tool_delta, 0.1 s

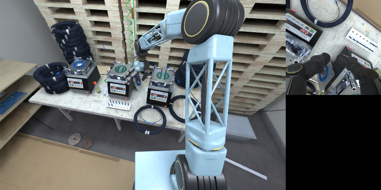R -15 624 704, -4 100 -2, -96 -5 -29, 12, tips 0 -19 176, 30 125 157, 0 17 177, -30 124 157. Base. Head -2 50. Camera 989, 0 76 65, 100 0 0

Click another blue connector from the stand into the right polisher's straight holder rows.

R503552527501500499500t500500500i500499500m500500500r500499501 B500500500
